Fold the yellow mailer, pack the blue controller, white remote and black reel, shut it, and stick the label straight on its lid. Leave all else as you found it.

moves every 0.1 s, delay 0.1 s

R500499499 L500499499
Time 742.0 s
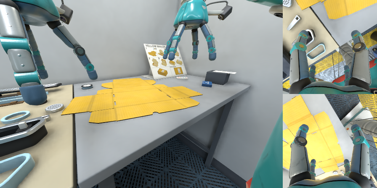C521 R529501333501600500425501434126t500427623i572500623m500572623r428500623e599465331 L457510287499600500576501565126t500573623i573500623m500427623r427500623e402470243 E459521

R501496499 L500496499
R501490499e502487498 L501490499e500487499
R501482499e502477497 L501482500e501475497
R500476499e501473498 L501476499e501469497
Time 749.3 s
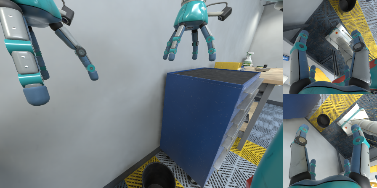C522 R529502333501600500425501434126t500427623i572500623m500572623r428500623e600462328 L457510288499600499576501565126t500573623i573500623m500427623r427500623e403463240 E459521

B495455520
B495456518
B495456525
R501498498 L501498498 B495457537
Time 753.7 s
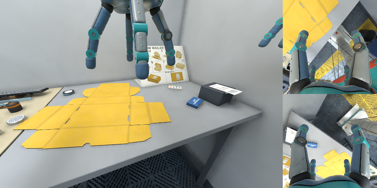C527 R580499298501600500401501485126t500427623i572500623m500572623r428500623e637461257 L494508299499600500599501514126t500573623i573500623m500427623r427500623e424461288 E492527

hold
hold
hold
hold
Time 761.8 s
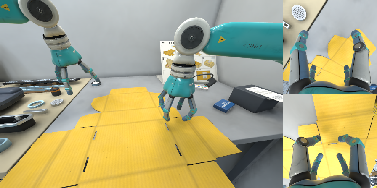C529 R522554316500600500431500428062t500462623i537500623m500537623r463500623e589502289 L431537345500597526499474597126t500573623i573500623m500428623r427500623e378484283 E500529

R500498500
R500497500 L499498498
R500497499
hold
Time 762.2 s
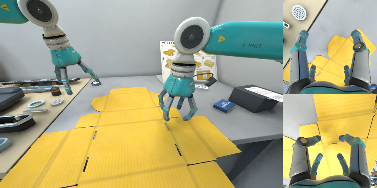C529 R522553316500600500431500428064t500462623i538500623m500539623r462500623e589501289 L431537345500597526498474597126t500573623i573500623m500428623r427500623e378484282 E500529

R500498499
hold
hold
L500498499 B496500495
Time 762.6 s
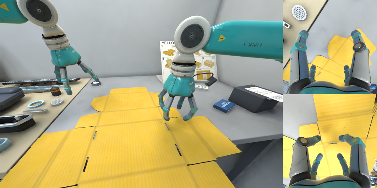C529 R522553316500600500431500428064t500462623i538500623m500539623r462500623e589501289 L431537345500597526498474597126t500573623i573500623m500428623r427500623e378484282 E500529

B484500481
L501497498 B469501463
R501497495 B458500451
R501498496 L501497497 B454499445
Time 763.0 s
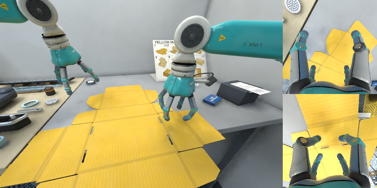C529 R522553316500600500431500428064t500462623i538500623m500539623r462500623e588501292 L431537345500597526499474597126t500573623i573500623m500428623r427500623e377484283 E500529

R500499500 B458498442
B469497450
B484496465
B495495485
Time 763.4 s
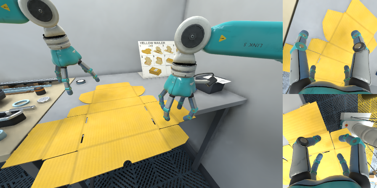C529 R522553316500600500431500428064t500462623i538500623m500539623r462500623e589501290 L431536345500596526498474596126t500573623i573500623m500428623r427500623e378485283 E500529

R499500502 L499500501 B499495511
B500495535
R498497497 L497497496 B500496554
B501497564
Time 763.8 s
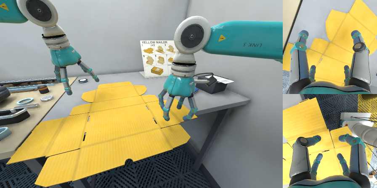C529 R522553316500600500431500428064t500462623i538500623m500539623r462500623e590501287 L431537345499597526498474597126t500573623i573500623m500428623r427500623e379484285 E500529

R499500501 B502499567
B502501568
L499499499 B501503558
B501506542
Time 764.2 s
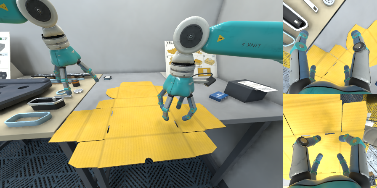C529 R522553316500600500431500428064t500462623i538500623m500539623r462500623e590501287 L430537345500597526498474597126t500573623i573500623m500428623r427500623e379484285 E500529

L501498500 B502507526
R501499500
L502498500
hold
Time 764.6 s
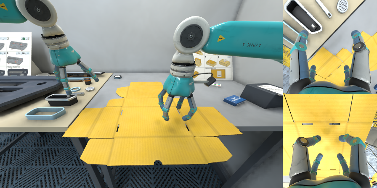C529 R522553316500600500431500428064t500462623i538500623m500539623r462500623e589501289 L431537345500597526498474597126t500573623i573500623m500428623r427500623e377484282 E500529

hold
hold
R496514500 L498506500 B500500500
R493527499 L496513499
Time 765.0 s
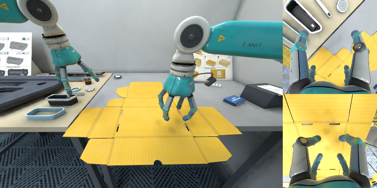C529 R522556316500600500431500428064t500462623i538500623m500539623r462500623e588502289 L431538345500597526498474597126t500573623i573500623m500428623r427500623e378485282 E500529

R494527498 L495517499
R498519499 L496515499
R500514499 L498508499
R500509499 L499501499
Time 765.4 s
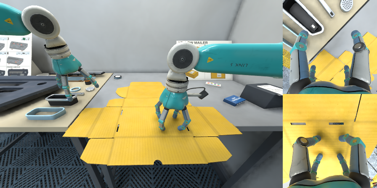C529 R520565316500600500431500428064t500462623i538500623m500539623r462500623e586506288 L429544345500597526498474597126t500573623i573500623m500428623r427500623e377487281 E500529

R500507499
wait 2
Rt500499500
Ri500500501
Rr499500500 L500499501
Rr499500501
Rt500499501r498500501
hold
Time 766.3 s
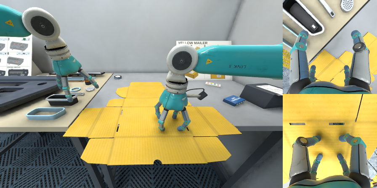C529 R520565317500600500431500428064t500462623i539500623m500539623r462500623e586507288 L429544345500597526498474597126t500573623i573500623m500428623r427500623e377488282 E500529

Ri500500502
Lt500497499i500500499m500501499r493500496
Lt500492502i492500502m500510503r486500492
Lt500476506i485500504m500515504r486500492
Lt500476505i485500504m500515504r486500491
Rm500501501r497500501 Lt500475503i484500503m500516503r487500490
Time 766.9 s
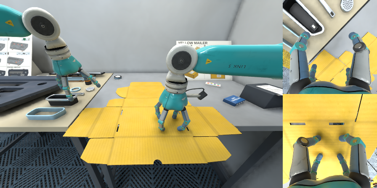C529 R520565317501600500431500428064t500462623i539500623m500539623r462500623e586507288 L429544345500597526499474597114t500563626i566500625m500435625r416500617e377488282 E500529

Lt500475500i484500502m500516502r489500491
Lt500476498i484500501m500516501
Ri500500501 Lt500476496i484500500m500516500
Lt500479494i484500499m500516499
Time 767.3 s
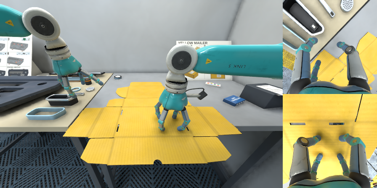C529 R520565317501600500431500428064t500462623i539500623m500538623r462500623e586507288 L429544345500597526499474597062t500530628i547500628m500454628r404500608e377488282 E500529

Rt500498500 Lt500487496i486500499m500515499
Li488500499m500513498
Rr496500501 Lt500499500i489500499m500512498
Li489500498m500512498
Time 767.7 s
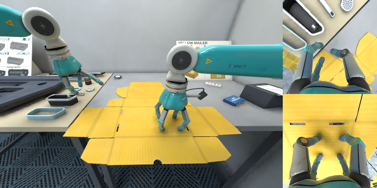C529 R520565317500600500431500428064t500461623i539500623m500538623r462500623e586507288 L429544345500597526499474597025t500510623i530500627m500472627r403500608e377488282 E500529

L500500501i489500498m500511498
R500509499t500500499 L500503504502503498500i489500498m500511498
R500510499501500501500 L499507508505507496500i490500498m500508498
R500510498504501500500m500502500 L498509510506508495500
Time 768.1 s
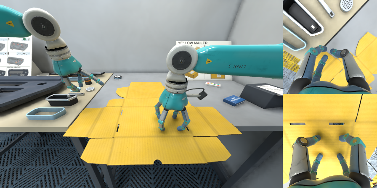C529 R520565317500600500431500428065t500460623i539500623m500538623r462500623e586507288 L429545346502596528501472596010t500510623i516500625m500486625r403500607e376489281 E500529

R500510498507501500500t500501500 L498509511506508494500
R500510498508500500500r495500501 L498509511506508494500i498500499
R500510498509500501500 L498509511506508495500
R500510498512501501500 L499509511506508495500
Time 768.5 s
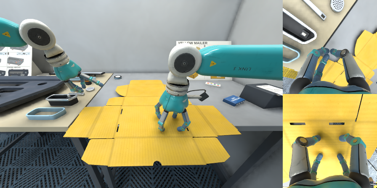C529 R520565317500600510431507428064t500461623i539500623m500539623r462500623e588507287 L428549351514593535510463592007t500510623i511500624m500490624r403500607e374493278 E500529

R500510497515501501500 L499509511506508494500
R500510498517500501500r494500501 L499510511506507494500
R500510498517500501500i499500502 L499510511506507495500
R501510499517501501500 L499510511506508495500
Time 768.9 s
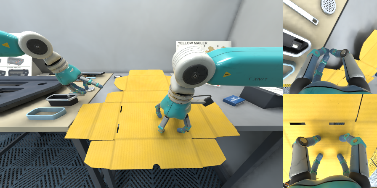C529 R520565316500595531431523431064t500461623i540500623m500539623r462500623e591509285 L428553356526588541517454587007t500510623i510500623m500490624r403500607e373497276 E500529

R501510499517501501500 L498510511506508495500
R500510500517501501500i499500502r494500501 L498510512506508495500
R500510501516500501500 L498509511506507495500
R500509503510500501500 L499506507504504496500
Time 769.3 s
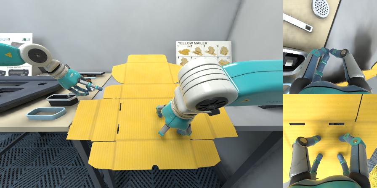C529 R520565315500586552431537438064t500461623i539500623m500539623r461500623e592512283 L428557360536582544523446581007t500510623i510500623m500490624r403500607e374500275 E500529

hold
Rt500500501m500501501r494500502
hold
hold
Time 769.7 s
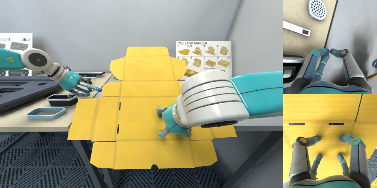C529 R520565314500581559431543442064t500461623i538500623m500539623r461500623e592514282 L428558361540579546524443578007t500510623i510500623m500490624r403500607e374502274 E500529

Ri500500502
L500501502
L500502503
L500502502499501500500
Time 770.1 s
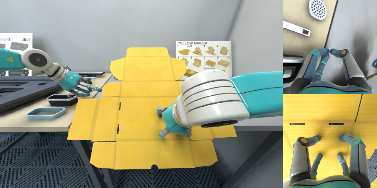C529 R520565314500581559431542441064t500461623i538500623m500539623r461500623e592514282 L428559361540579546524443578007t500510623i510500623m500490624r403500607e374502274 E500529

L500501502
L500500502
hold
Ri501500503 L511501502
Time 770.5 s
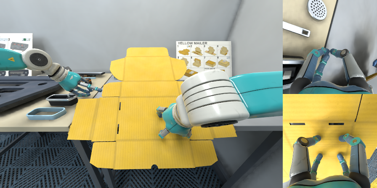C529 R520565314500581559431542441064t500461623i538500623m500539623r461500623e592514282 L428559361541580545525443579007t500510623i510500623m500490624r403500607e374502275 E500529

Rt500499500r494500501 L530502503
L535501502
Rt500499499i501500502 L521499501
L507495497500499501500
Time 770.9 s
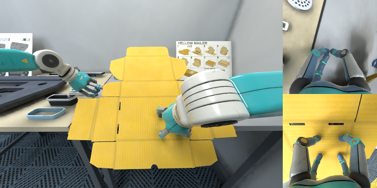C529 R520565314500581559431542442065t500461623i538500623m500539624r461500623e591514282 L439559362540580545525443578007t500510623i510500623m500490624r403500607e378503278 E500529

Ri502500502 L502489492
Rt500501501 L502482488500499501500
Rt500501501r495500501 L504476485501499502500r497500498
Rm500500499 L509473484501498503500r496500497
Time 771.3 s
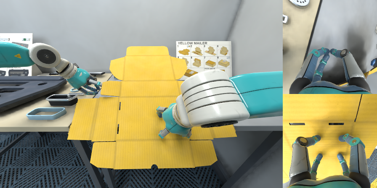C529 R520565314500581559431543442065t500461623i538500623m500539624r461500623e592514282 L441552356538580547525443578007t500510623i510500623m500490624r402500607e375499276 E500529

L515474483501497505500r496500496
Rr495500501 L522476485501495507500r498500498
Ri502500501 L527479487502493510500
L530484491503491513500r497500497
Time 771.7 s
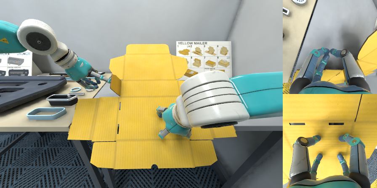C529 R520565314500581559431543442065t500461623i538500623m500539623r461500623e592514282 L447542350528582550525443578007t500510623i510500623m500490624r403500608e375496278 E500529

Ri503500501 L532490496504488516500r496500496
L529496499504488515500r497500497
Rt500501499m500499501 L521499502504490513500
L513504505503492511500
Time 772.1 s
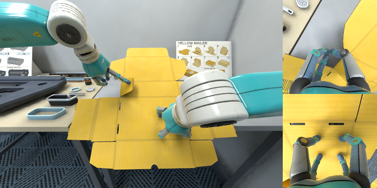C529 R520565314500581559431543442065t500461623i539500622m500539623r461500623e591514282 L459538348502581558524443579007t500510623i510500623m500490624r400500605e389495288 E500529

L511509508503493510500
L503507506501498504500
Ri503500503 L490498499497505493500
Rt500499501 L481492495495509487500
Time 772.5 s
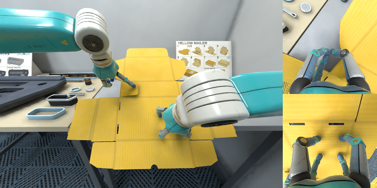C529 R520565314500581558431542441064t500462623i539500622m500539623r461500623e591514282 L460540349495580560524443579007t500510623i510500623m500490624r399500604e395496291 E500529

L482492496496509488500
L478497498497509489500e463494480
L465501500496510487500
R500509506497501501500 L461501497491505489500
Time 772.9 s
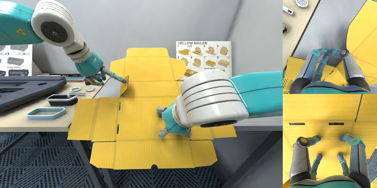C529 R520565314500581559431542441064t500461623i538500623m500539623r461500623e591514282 L450538347518582554525443578007t500510623i510500623m500490624r400500604e378493281 E500529

R500509507490500501500e500495503 L471500490483496494500
R500509508485500501500 L482500485477491499500
R501509508483500501500 L485500484475489501500
R501509507483500501500i504500502 L483501482475488501500
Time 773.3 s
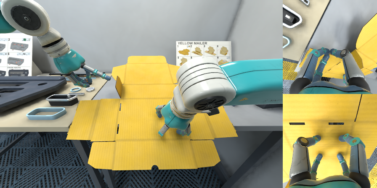C529 R520565315500591542431531435064t500461623i538500623m500538623r461500623e591510285 L440538340518594530513468594007t500510623i510500623m500490624r400500604e374489279 E500529

R501510506483500501500 L484501481475488502500
R500510506483500501500 L483505475479489503500
R500510505483501501500t500500499 L483514465485491506500
R500510504484501500500 L482521457491492509500
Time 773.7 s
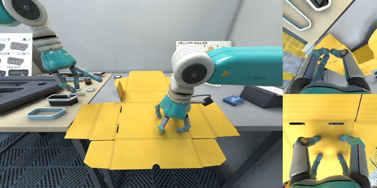C529 R520565316500598521431515429064t500461623i538500623m500538623r461500623e589508286 L433540330512599505499495600007t500510623i510500623m500490624r400500604e374487279 E500529

R501511503484500500500r496500501 L484524454496494510500
R501511502487500501500 L488519464499496507500
Rt500500501 L494509483
L499501497
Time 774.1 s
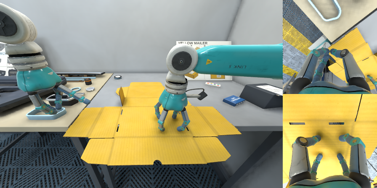C529 R520565317500600500431500428064t500461623i539500623m500538623r461500623e586507288 L427549313501600500491500600007t500510623i510500623m500490624r400500604e368489273 E500529

R501510499i504500501
Rm500501499
Ri503500501
L501499501500500501500
hold
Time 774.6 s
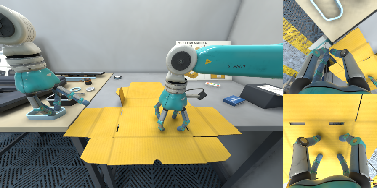C529 R520565317500600500431500428064t500461623i539500623m500539623r461500623e586507288 L427549312501600500491500600007t500510623i510500623m500490624r400500604e367489272 E500529

Rm500500501r495500501
L500499500
hold
hold
R500499499t500496500i507500502m500504501r490500501 L498515479500497499500
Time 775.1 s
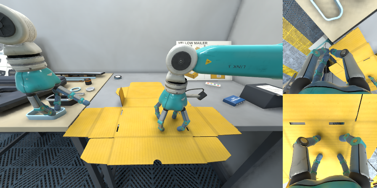C529 R520565317500600500431500428065t500461623i539500623m500539623r461500623e586507288 L427549312500600500491500600007t500510623i510500623m500490624r400500604e367489272 E500529

R500490500t500486499i518500501m500514500r480500500 L496532458500494498500
R499488503t500485500i521500500m500515500r478500499 L498541450501494492500
R497490507t500491500i509500499m500510499r492500499 L502543453503495484500
R491494523i500500499r501500500 L505546458504497477500e477514451
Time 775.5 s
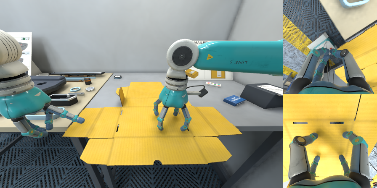C529 R520562317500600500430500428086t500450623i553500624m500549624r445500624e586505288 L426560298505600501485500599007t500510623i510500623m500490624r400500604e362494263 E500529

R486495540i496500499m500501500r505500500 L507547466504498474500
R485496543 L512552479504498476500
R488498535 L517554490504499480500
R493502522m500499500r501500500 L519542497504500486500
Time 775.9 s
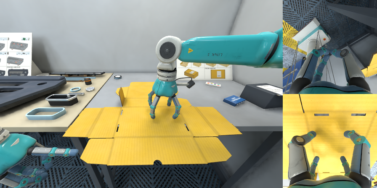C529 R514561333500600500431500428093t500447623i553500623m500553623r446500623e573501293 L432585283542591507481501598007t500510623i510500623m500490624r400500604e356507243 E500529

R496506511 L519526500503499492500
R498510505 L528510501501499496500e514521506
R499513503 L539500500500500498500
R499513502 L551494501
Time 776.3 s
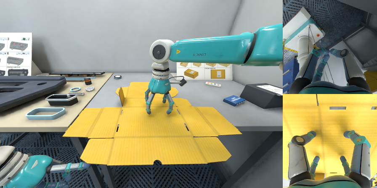C529 R513564338500600500431500428092t500447623i553500623m500553623r447500623e568502293 L443594284552585510481500598007t500510623i510500623m500490624r400500604e362517244 E500529

R500510500 L556490500
R501511499 L536478501500500502500
Ri498500501 L511467501499500504500e502495513
L498462502498499507500e496485517
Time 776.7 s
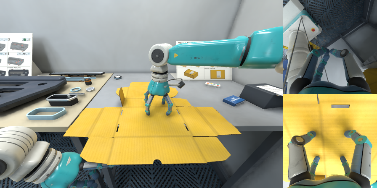C529 R512565339500600500431500428092t500447623i554500622m500553623r448500623e567502293 L460588284551586510481500598007t500510623i510500623m500490624r400500605e369524250 E500529

Ri497500502 L496461503497497511500
L496458505496495515500r498500498
L497459507495493518500
Ri496500502 L498461511494492520500r496500496
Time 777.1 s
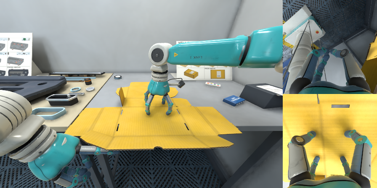C529 R512565339500600499431499428092t500447623i554500622m500553623r448500623e567502294 L458572285533594508475500597007t500510623i510500623m500490624r405500609e373518261 E500529

Rm500500501 L499464515493492521500
Rr499500501 L499470520494494518500r496500496
Ri495500502 L499477525495496514500r498500497
L499488528496497509500r498500498
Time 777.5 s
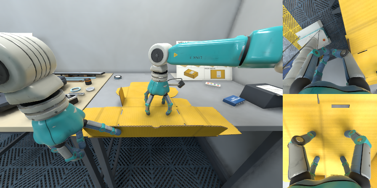C529 R512565339500600500430500428092t500447623i554500623m500553623r448500623e567502293 L456559291505600502466500594007t500510623i510500623m500490624r405500610e384512277 E500529

Ri495500502 L499497529498498504500r499500499
L499504528499499503500r498500498
Ri494500502r499500500 L499506525498498504500r497500497
L499505517r496500496
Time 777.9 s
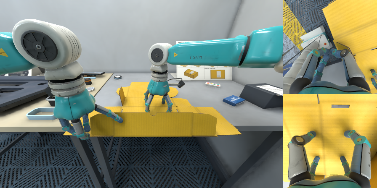C529 R512565339500600500430500428092t500447623i554500623m500553623r447500623e567502294 L456558302497600499466500594007t500510623i510500623m500490624r406500610e389509282 E500529

L500503509r495500496
hold
L500501503r496500497
L500501503
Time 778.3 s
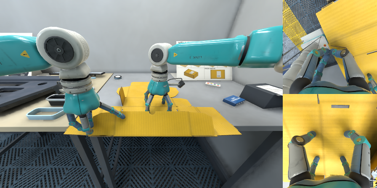C529 R512565339500600499430500428092t500447623i554500623m500553623r447500623e567502294 L456559304496600498465500594007t500510623i510500623m500490624r401500606e390509282 E500529

L499501500500499500500r501500500
Ri494500502 L499496483501501498500r499500499
L499492466501502496500r498500498
Ri493500501 L497496468501503497500r497500497
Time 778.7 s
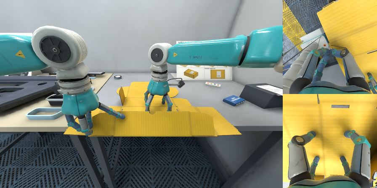C529 R512565339500600499430500428092t500447623i554500623m500553623r447500623e567502293 L456558299498600500466499594007t500510623i510500623m500490624r401500606e387510279 E500529

Rr500500501 L495502480500503499500r499500499
L491507487499504500500
L486511488499506500500
L483511490500507500500
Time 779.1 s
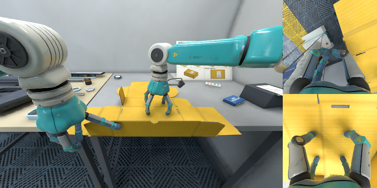C529 R512565339500600500430500428092t500447623i554500623m500553623r447500623e567502293 L453559290500600500472500596007t500510623i510500623m500490624r400500604e381511275 E500529

L481509494500507500500
L472506500500510500500
Ri492500502m500500499 L465503506500512500500
L475501506500508500500
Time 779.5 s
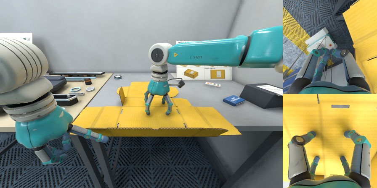C529 R512565339500600500430500428092t500447623i554500623m500553623r447500623e567502293 L444563288500600501483499598007t500510623i510500623m500490624r400500604e374509270 E500529

L491500503
hold
Rm500500501
L500498502499500502500
